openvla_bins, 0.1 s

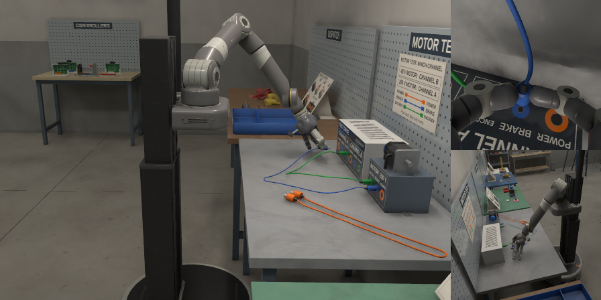R 450 -8 1967, 56 82 9, -4 -8 100, 10, tips 0 -20 158, 30 126 156, 0 14 160, -30 121 161. Base. Camera 625, 1 -95 -30

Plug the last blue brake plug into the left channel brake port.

137 129 128 127 128 129 0 128 128 128 128 128 128 128 128 128 128 128 128 128 128 128
